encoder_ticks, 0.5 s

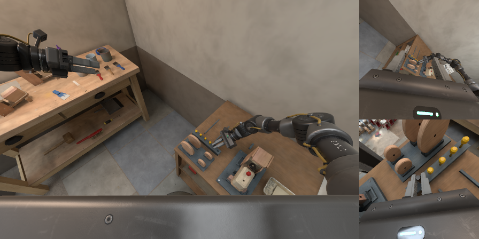R joints 59 34 -115 61 -25 38 -157, 466 -226 842, -16 69 -71, 97 23 0, 11. L joints 108 73 -102 109 -34 25 -52, 558 317 1333, 44 -75 -50, -43 -66 61, 70. Torso joints 937. Base. Head 0 55. Camera 123 0 1622, 57 0 -82, 0 -100 0
2719,2436,738,2747,1765,2479,263,11,3278,2884,889,3287,1663,2331,1456,70,937,0,0,2048,2047,2673

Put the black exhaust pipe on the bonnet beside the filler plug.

2759,2476,745,2836,1743,2444,281,0,3279,2885,889,3288,1663,2330,1456,70,937,0,0,2048,2046,2673
